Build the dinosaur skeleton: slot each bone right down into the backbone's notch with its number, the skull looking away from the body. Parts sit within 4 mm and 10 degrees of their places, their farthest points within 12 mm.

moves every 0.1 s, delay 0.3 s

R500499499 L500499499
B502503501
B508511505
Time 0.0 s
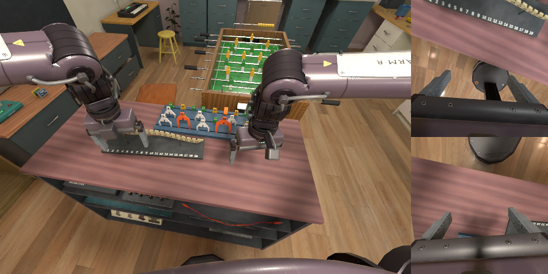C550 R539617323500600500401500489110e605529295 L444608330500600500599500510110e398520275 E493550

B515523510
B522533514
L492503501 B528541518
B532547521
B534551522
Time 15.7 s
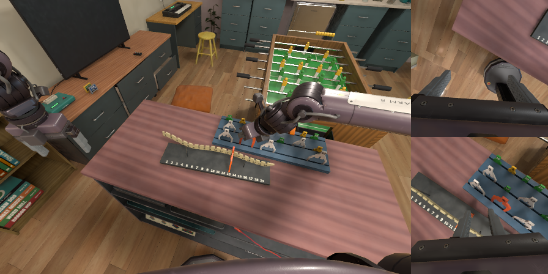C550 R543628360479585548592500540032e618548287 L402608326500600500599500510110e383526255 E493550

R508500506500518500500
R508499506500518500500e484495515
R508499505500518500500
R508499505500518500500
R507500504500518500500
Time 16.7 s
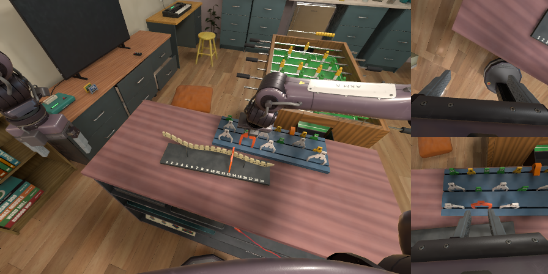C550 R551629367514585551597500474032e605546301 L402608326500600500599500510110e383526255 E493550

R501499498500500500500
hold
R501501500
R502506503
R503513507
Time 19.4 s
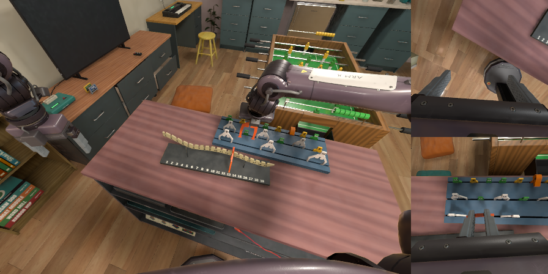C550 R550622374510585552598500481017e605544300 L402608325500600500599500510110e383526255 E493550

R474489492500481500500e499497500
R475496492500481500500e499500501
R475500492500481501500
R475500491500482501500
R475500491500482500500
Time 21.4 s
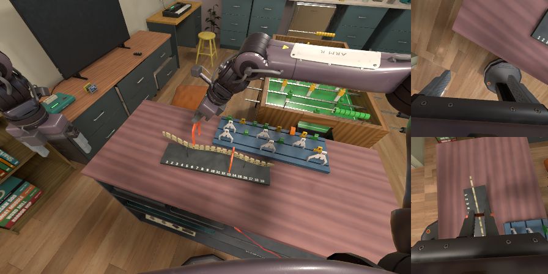C550 R495608359450585517532500595017e593538307 L402608326500600500599500510110e383526255 E493550

hold
hold
R502506499
R502514500
R502525500
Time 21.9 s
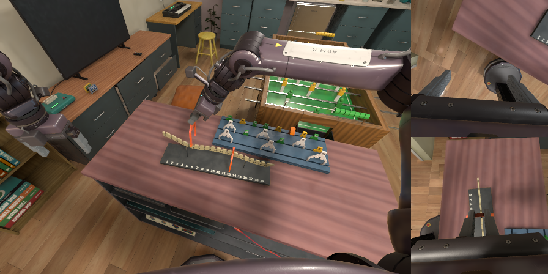C550 R492608358449585512523500597017e590538308 L402608326500600500599500510110e383526255 E493550

R502534499
R501539499
R501539499
R502531498e493512504
R501521498e494507503
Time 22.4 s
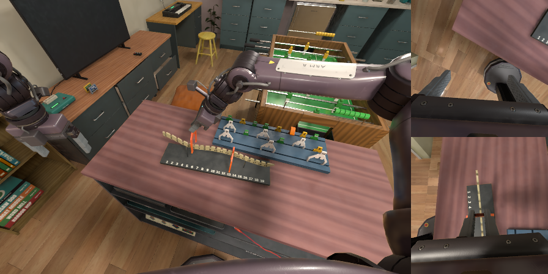C550 R493621359449585512523500597017e590543309 L402608326500600500599500510110e383526255 E493550

R501514499e496508502
R502512499
R502508499
R502507499500499500500
R503508499
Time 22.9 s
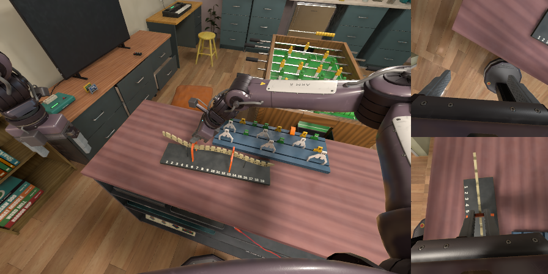C550 R493634359449585512523500597017e588549310 L402608325500600500599500510110e383526255 E493550

R503508499
R502508499
R502508499
R502510499
R502509499
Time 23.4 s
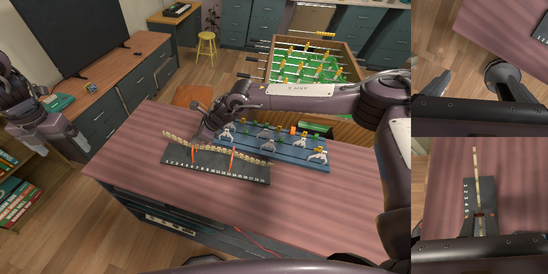C550 R493637359448585512522500597017e588551311 L402608326500600500599500510110e383526255 E493550

hold
hold
hold
R502502499500501499511
R502501499500501499515
R502500499
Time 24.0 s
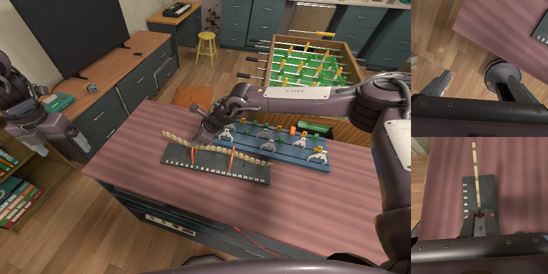C550 R492640359448585512522500597017e587553311 L402608326500600500599500510110e383526255 E493550

hold
hold
R501498499
R501494499
R501489499
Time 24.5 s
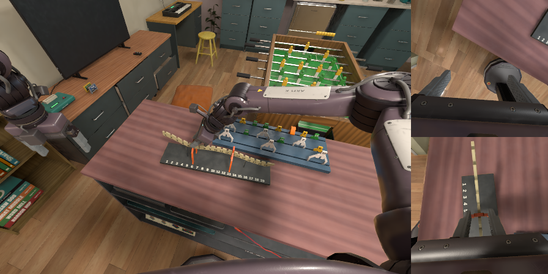C550 R493640359449585512523500597032e587552311 L402608326500600500599500510110e383526255 E493550

R504486500500503500500
R509487501500507501500
R517491503500512501500
R524496505500516500500
R529499506500518500500
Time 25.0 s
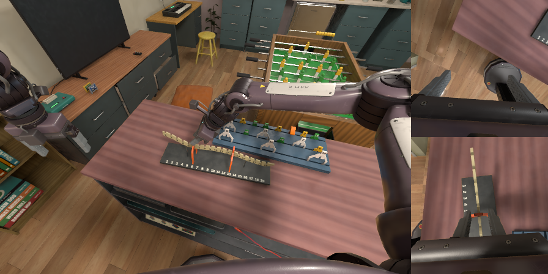C550 R494635359450585514526500596032e588551310 L402608325500600500599500510110e383526255 E493550

R532500506500518500500
R533499507500518500500
R533499508500518500500
R534500507500518500500e514500491
R534500507500518500500e512498492
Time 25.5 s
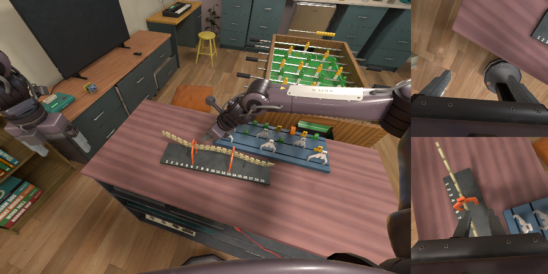C550 R508634362456585529555500584032e598551305 L402607326500600500599500510110e383526255 E493550

R533500507500518500500
R533500507500518500500
R533499507500518500500
R534499507500518500500
R533499507500518500500
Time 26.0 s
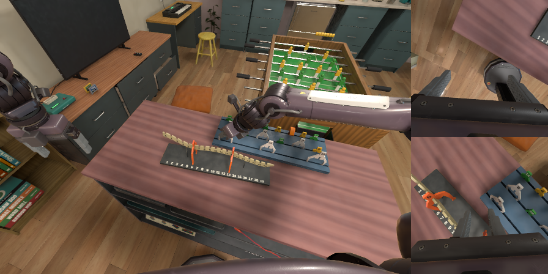C550 R526635367469585542580500560032e607552299 L402609326500600500599500510110e382527255 E493550

R533500506500518500500
R533500507501518500500
R534499507501518499500
R533498507500518499500
R533499507500518500500e500497501
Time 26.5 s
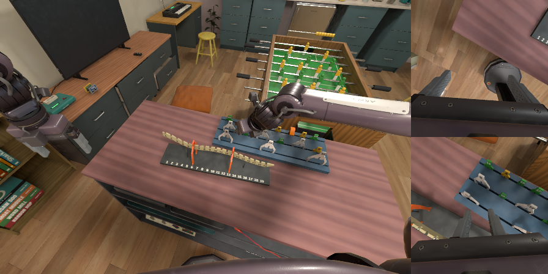C550 R544635371485585550596500528032e613553294 L402609326500600500599500510110e382527255 E493550

R533501507500518500500
R533502507500518500500
R531506506500518500500
R527510505500518500500
R518508503500514499500
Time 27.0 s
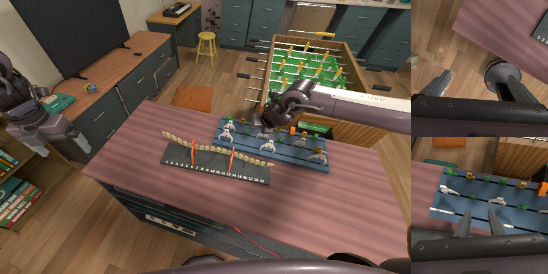C550 R562635376503585553600500494032e615552292 L402608326500600500599500510110e382527255 E493550

R511505501500509499500
R504502500501505500500
hold
hold
hold
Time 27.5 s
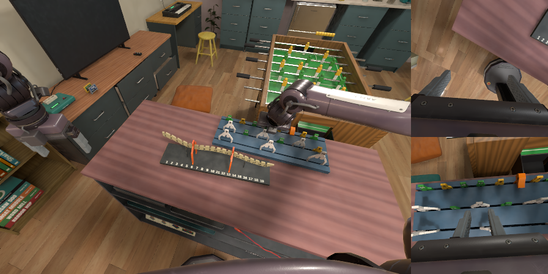C550 R573639378517585550595500469032e613554293 L402608326500600500599500510110e382526255 E493550

R502506503
R503514507
R504521511
R504523513
R504521512
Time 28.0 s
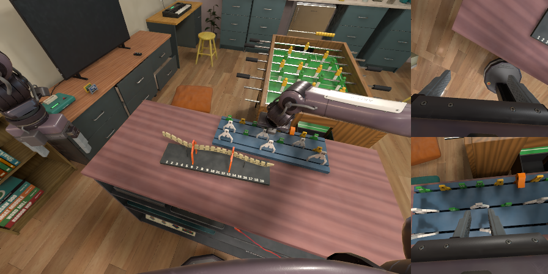C550 R574641379517585550595500468032e612555294 L402608326500600500599500510110e382527255 E493550

R503516509500499500468
R502509504
R501504501
R501501500
hold
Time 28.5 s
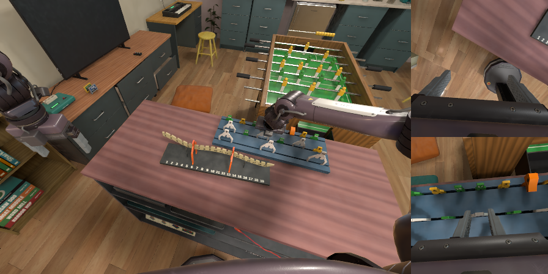C550 R576652385517585550595499469032e608560298 L402608325500600500599500510110e382526255 E493550

hold
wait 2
R501494499
R501485499
R500472499e502487500
R498463498500498500500
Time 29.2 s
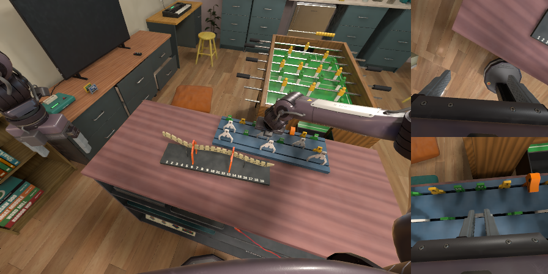C550 R576653386517585550595500469017e608560298 L402608326500600500599500510110e382526255 E493550

R494457495500492500500
R490456491499486500500
R486456488500483500500
R482458486500482500500
R480466485500481500500
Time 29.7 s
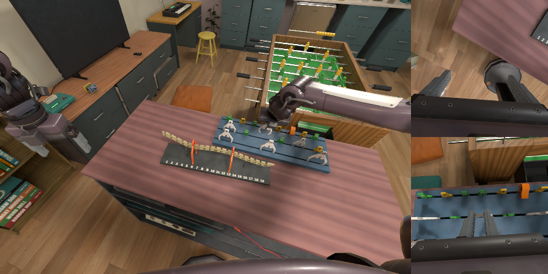C550 R574637385514585551597500474017e611553295 L402608325500600500599500510110e382526255 E493550

R479476485500481501500
R479487485500481501500
R479495484500482500500e503497496
R479499484500482500500
R480500484500481500500
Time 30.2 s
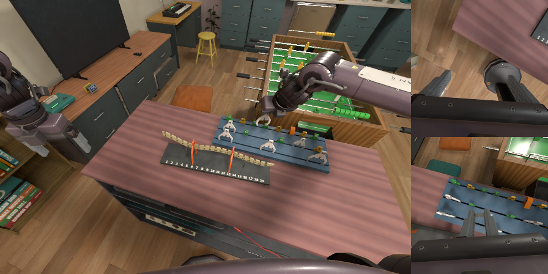C550 R564617378495585553600500509017e618548287 L402608326500600500599500510110e382526255 E493550

R480500484500481500500
R480499484500481501500
R479499483500481501500
R479499484500482500500
R479499484500482500500
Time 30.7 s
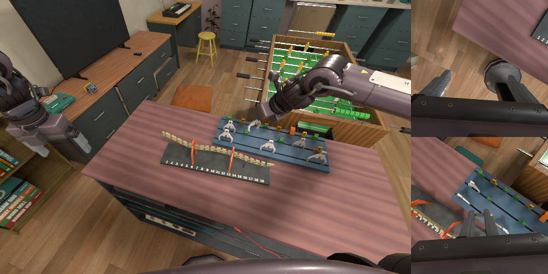C550 R553617370477585548590500543017e621548284 L402608326500600500599500510110e382526255 E493550

R479500484500481500500
R480500484500481500500
R480499484500481500500
R480499484500481500500e494495508
R480499484500482500500
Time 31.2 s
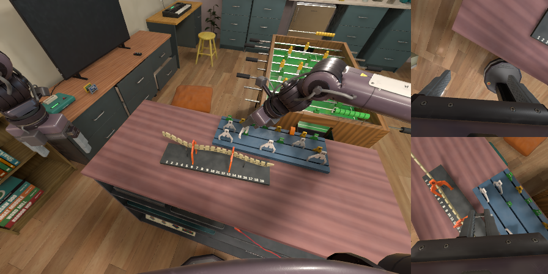C550 R541617362462585537569500572017e621548284 L402608326500600500599500510110e382526255 E493550

R481499485500482501500
R484499486499482501500
R489499489500485500500
R494499493500490500500
R497499496500495500500
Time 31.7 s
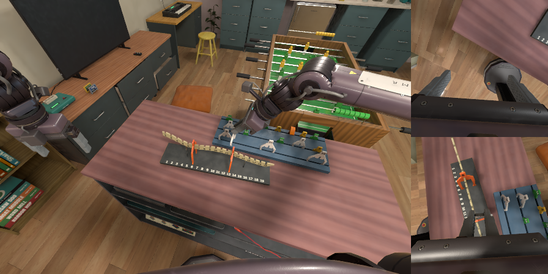C550 R530616354451585521539500592017e618546287 L402608326500600500599500510110e383526255 E493550

R500499498500498500500
hold
hold
R501507499
R501515499
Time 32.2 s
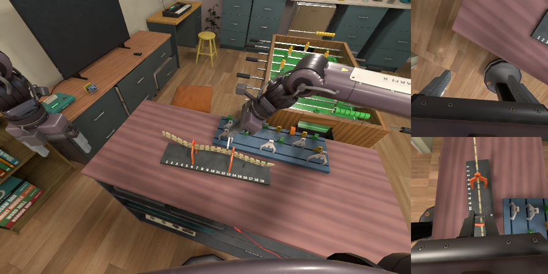C550 R526616351448585512523500597017e616546290 L402608326500600500599500510110e383526255 E493550

R501525498
R501532499
R501528499
R500518499
R500513498
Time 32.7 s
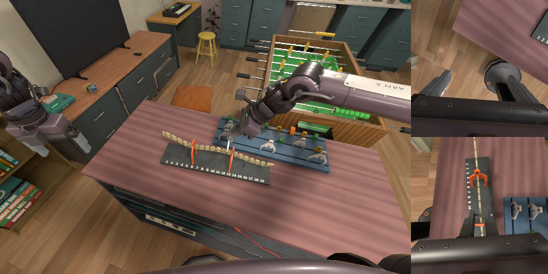C550 R526623351448585512523501597017e616548291 L402608326500600500599500510110e383526255 E493550

R501511498
R501509499
R501507499e497499504
R500506499
R499506499
